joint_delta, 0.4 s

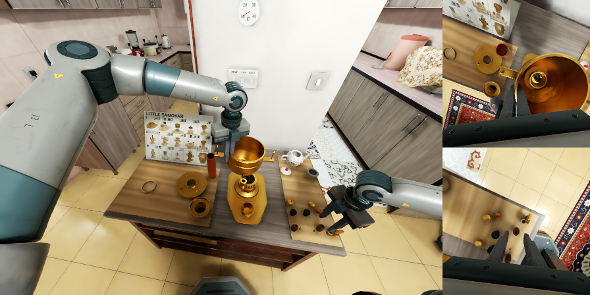R joints 42 85 -69 134 -111 73 -44, 353 -437 889, 0 0 -100, -100 -9 0, 41. L joints 107 7 -108 96 -74 75 -78, 556 -50 1063, -1 3 -100, 32 -95 -3, 4. Torso joints 781. Camera 139 -7 1511, 73 -3 -68, -4 -100 0

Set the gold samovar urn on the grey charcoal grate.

R500500500502499501502500 L460455484471463458526496
